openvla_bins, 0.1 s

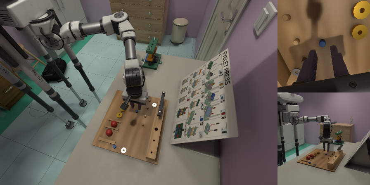R -12 74 668, 4 58 81, -96 -20 19, 26. Base. Camera 639, -5 -59 -81

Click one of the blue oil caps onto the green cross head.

128 129 128 128 128 128 60 128 128 128
